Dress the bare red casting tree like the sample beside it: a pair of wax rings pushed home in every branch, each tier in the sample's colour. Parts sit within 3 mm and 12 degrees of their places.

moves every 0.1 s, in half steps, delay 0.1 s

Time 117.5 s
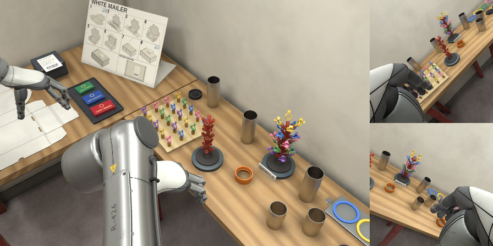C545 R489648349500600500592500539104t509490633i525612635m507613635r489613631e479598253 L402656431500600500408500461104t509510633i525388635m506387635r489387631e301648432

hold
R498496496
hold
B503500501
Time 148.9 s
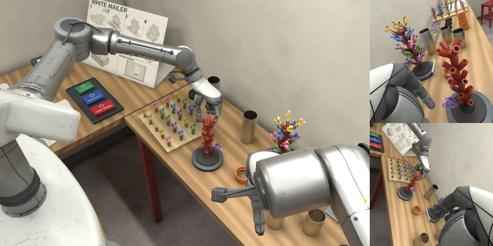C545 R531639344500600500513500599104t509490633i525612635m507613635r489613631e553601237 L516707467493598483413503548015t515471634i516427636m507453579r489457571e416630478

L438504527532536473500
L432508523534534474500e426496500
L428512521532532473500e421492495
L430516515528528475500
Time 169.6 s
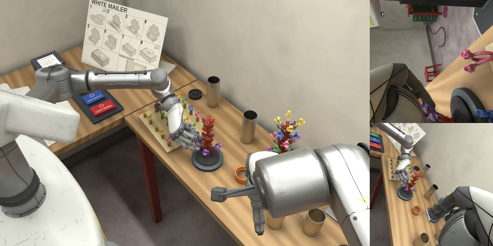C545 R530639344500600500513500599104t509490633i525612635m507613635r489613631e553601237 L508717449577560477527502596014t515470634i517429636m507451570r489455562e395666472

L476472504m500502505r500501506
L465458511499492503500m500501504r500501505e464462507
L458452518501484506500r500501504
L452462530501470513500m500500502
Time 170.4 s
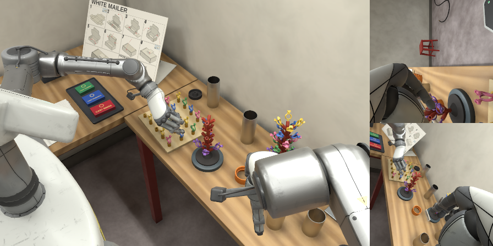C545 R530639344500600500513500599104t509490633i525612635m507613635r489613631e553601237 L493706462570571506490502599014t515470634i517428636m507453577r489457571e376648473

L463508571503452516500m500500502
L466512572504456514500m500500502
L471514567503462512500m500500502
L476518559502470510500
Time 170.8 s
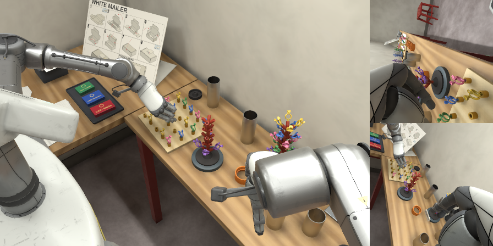C545 R530639344500600500513500599104t509490633i525612635m507613635r489613631e553601237 L485709478556578528457498590014t515470634i517428636m507453579r489457571e369636471

L480520548501476508500
L488522527502486505500
L493522510
L498512501
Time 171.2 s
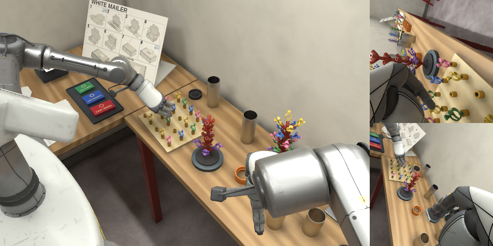C545 R530639344500600500513500599104t509490633i525612635m507613635r489613631e553601237 L481714487547581537444495583014t515470634i517428636m507453580r489457571e368635471

L499502498500500500500
L499498498
hold
L499502498
L499522498
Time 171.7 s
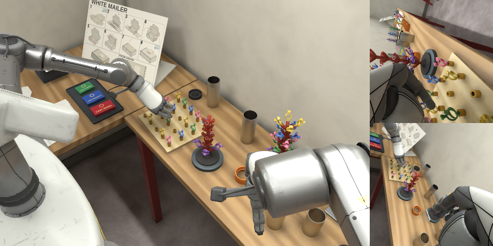C545 R530639344500600500513500599104t509490633i525612635m507613635r489613631e553601237 L481715487547581536444495583014t515470634i517428636m507453580r489457571e368636471

L499540498
L499542498e512522503
L499532498
L499514498
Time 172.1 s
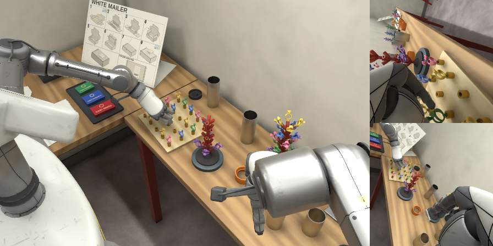C545 R530639344500600500513500599104t509490633i525612635m507613635r489613631e553601237 L481723487547581536445495583014t515470634i517428636m507453580r489457571e370640471

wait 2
L499498498
Lt500499500i500502500
Lt501496500i500505500
Li500505500
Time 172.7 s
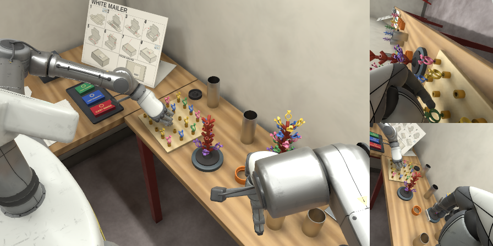C545 R530639344500600500513500599104t509490633i525612635m507613635r489613631e553601237 L481725487547581537444494583013t515470634i517429636m507453580r489457571e370641472

Lt500496500i500506500
Lt500499500i500504499
Lt500494498i501507497m500500498r500499498
L499496498t500493498i501507497m500500496r500500497
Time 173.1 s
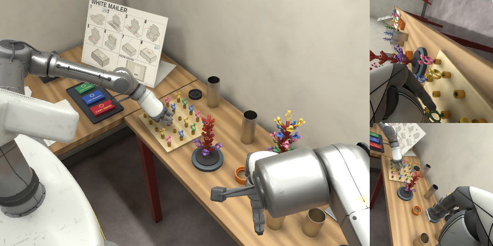C545 R530639344500600500513500599104t509490633i525612635m507613635r489613631e553601237 L481725487547581536444495583009t515468634i516432636m507453580r489457571e370641472

L499482498t500492498i501508498r500500497
L501462497t500492499m500500497r500500497
L510440493t500492498m500500497r500500497
L523424488t500492498m500500497r500500497
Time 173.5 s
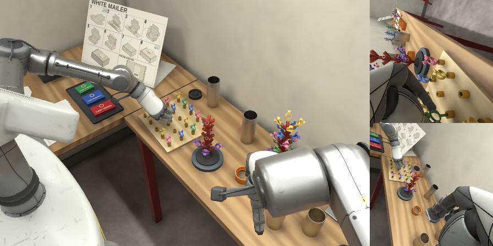C545 R530639344500600500513500599104t509490633i525612635m507613635r489613631e553601237 L481721487547581537444495583008t516467634i517433635m507453576r489456567e370639472

L542414471t500493498m500500497r500499497
L556414454501502497500t500493498m500500497
L560426432504508494500
L557442416506510489500t500493498m500499498r500499498
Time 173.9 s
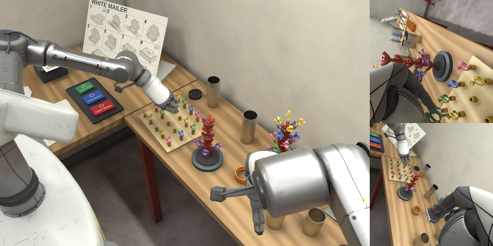C545 R530639344500600500513500599104t509490633i525612635m507613635r489613631e553601237 L490704482547580537445494583008t516467634i517433636m507453572r489456564e372633473

L545464408507512482500
L531484412508514479500
L519498424507512477500
L511506436507508477500
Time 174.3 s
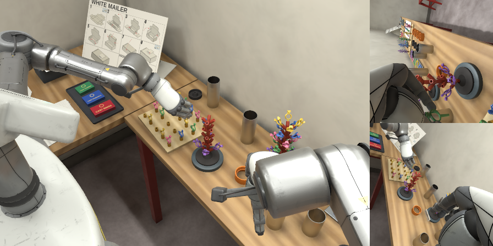C545 R530639344500600500513500599104t509490633i525612635m507613635r489613631e553601237 L500695464558573536451495587009t516467634i517434635m507452570r489455562e375637474

L505512446509506476500
L504516448510504474500
L502518449511500471500t500492498i501507498
L501520452512496468500t500492498
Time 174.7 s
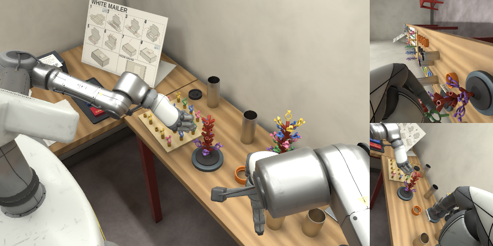C545 R530639344500600500513500599104t509490633i525612635m507613635r489613631e553601237 L503697451571559538455498589009t516467634i517434635m507452570r489455562e372653470

L500522456514492468500t500493498
L498524461516488467500t500493498
L500522470516486471500t500493498
L501522478514488477500t500493498
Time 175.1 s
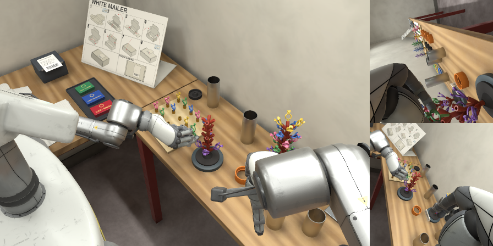C545 R530639344500600500513500599104t509490633i525612635m507613635r489613631e553601237 L504700442580538546450500587009t516467634i517433635m507452570r489455562e366684454

L509520490509492485500t500493498
L512518501t500493498
L509510505501498497500t500493499
Lt500493499
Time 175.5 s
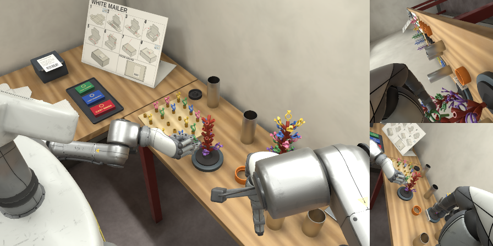C545 R530639344500600500513500599104t509490633i525612635m507613635r489613631e553601237 L506704440581525553445500584009t516467634i517433635m507452570r489455562e366700441

Lt500492498
Lt500492498
Lt500493498
L502502499503502501500t500493498
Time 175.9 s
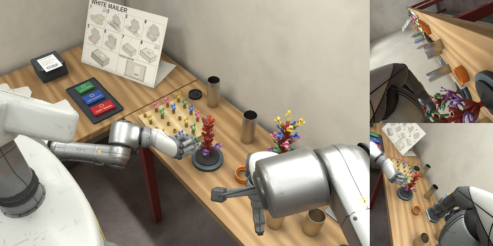C545 R530639344500600500513500599104t509490633i525612635m507613635r489613631e553601237 L506704440581525554445501583009t516467634i517433635m507452570r489455562e367701440

L504506500506504504500t500493498
L505508502t500493498
L506510504t500493498
Lt500493498
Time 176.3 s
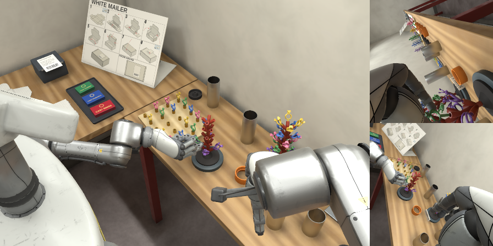C545 R531639344500600500513500599104t509490633i525612635m507613635r489613631e553601237 L507706440581525553446497584009t516467634i517433635m507452570r489455562e368699442

L500500500t500493498
Lt500493498
Lt500493498
Lt500493499
Lt500493499
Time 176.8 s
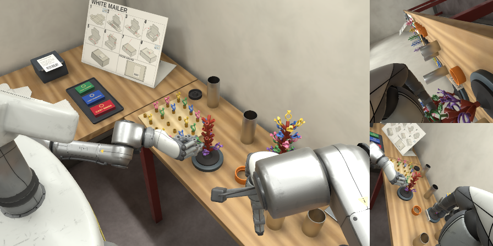C545 R530639344500600500513500599104t509490633i525612635m507613635r489613631e553601237 L508707441581525553446497584009t516467634i517433635m507452570r489455562e368700442

L500502500t500492498
L503506501501500497500t500492498
L503510503504500494500t500493498
L503510503503500492500t499493498
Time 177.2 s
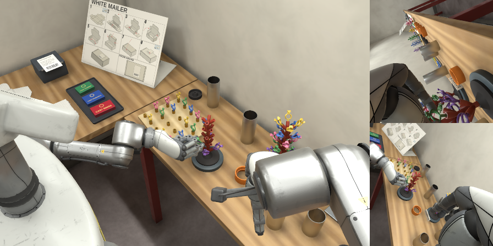C545 R530639344500600500513500599104t509490633i525612635m507613635r489613631e553601237 L508707441581524553446498584009t516467634i517433635m507452570r489455562e369700442

L500506500502500495500t499493498
Lt499493498
Lt499493498
Lt499492498
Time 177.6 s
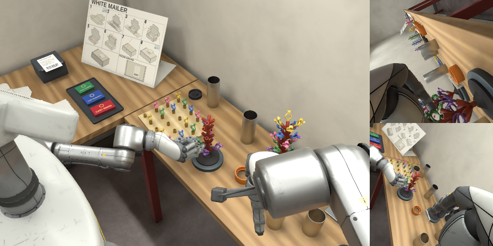C545 R530639344500600500513500599104t509490633i525612635m507613635r489613631e553601237 L509709441582520553446498584009t516468634i517434635m507452570r489455562e368703439

Lt499492498
Lt500496499i501504499
Lt500501500i500501500
Li500499500
hold
Lt500501500i500499500
